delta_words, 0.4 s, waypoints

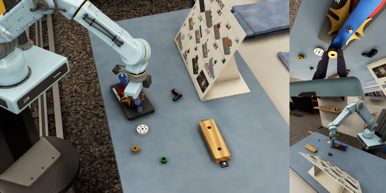R -88 985 1122, 0 100 0, 36 0 93, 23. Camera 1064, -5 66 75, 100 7 0

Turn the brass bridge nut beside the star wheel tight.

R right 6 down 3 near 7 tipaway 1 cw 54 close 22
